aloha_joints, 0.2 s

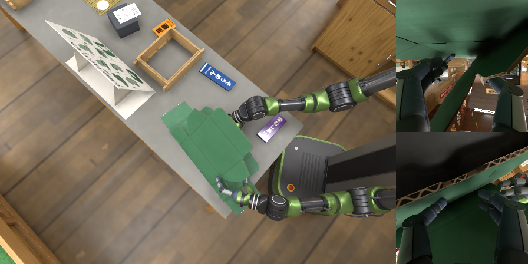R joints -21 28 65 10 -45 -106, 686 139 32, 15 84 -52, -82 40 40, 58, tips 0 -37 145, 12 38 146, -12 38 146. L joints 18 0 97 41 -29 -154, 640 251 53, 67 -62 -42, 71 70 10, 69, tips 0 42 146, 12 -44 147, -12 -44 147. Torso joints 567. Base. Camera 773 434 1167, 2 -29 -96, -97 -24 5
[0.317, -0.004, 1.699, 0.721, -0.511, -2.684, 0.54, 0.000, 0.042, 0.146, 0.012, -0.044, 0.147, -0.012, -0.044, 0.147, -0.372, 0.489, 1.135, 0.178, -0.788, -1.846, 0.46, 0.000, -0.037, 0.145, 0.012, 0.038, 0.146, -0.012, 0.038, 0.146, 0.567, 0.000, 0.000, 0.000]

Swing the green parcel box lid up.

[0.457, 0.242, 1.491, 0.908, -0.981, -2.785, 0.51, 0.000, 0.038, 0.145, 0.012, -0.043, 0.147, -0.012, -0.043, 0.147, -0.370, 0.505, 1.083, 0.195, -0.783, -1.859, 0.64, 0.000, -0.060, 0.145, 0.012, 0.038, 0.146, -0.012, 0.038, 0.146, 0.566, 0.000, 0.000, 0.000]
